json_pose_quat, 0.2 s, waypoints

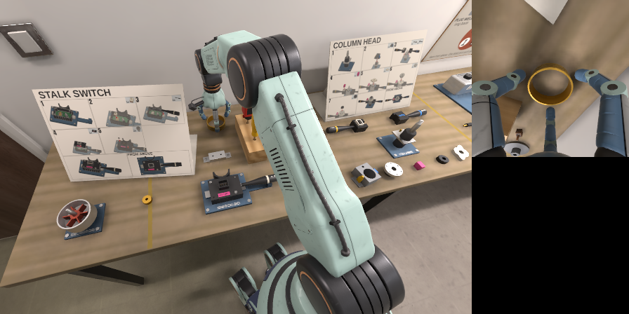R 596 -96 880, -1 0 -100, 91 -41 0, 89, tips 0 -53 147, 45 26 147, -45 26 146. Base. Head -33 54. Camera 36 170 1466, 49 -32 -81, -55 -84 0
{"arm": {"position": [0.596, -0.096, 0.880], "rotation": [0.001, -0.840, -0.543, 0.002], "gripper": 0.089, "thumb": [0.000, -0.053, 0.147], "index": [0.045, 0.026, 0.147], "middle": [-0.045, 0.026, 0.146]}, "base": [0.000, 0.000, 0.000], "head": [-0.577, 0.943]}

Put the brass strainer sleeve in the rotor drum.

{"arm": {"position": [0.596, -0.096, 0.879], "gripper": 0.080, "thumb": [0.000, -0.048, 0.147], "index": [0.041, 0.024, 0.147], "middle": [-0.041, 0.023, 0.146]}, "head": [-0.575, 0.943]}
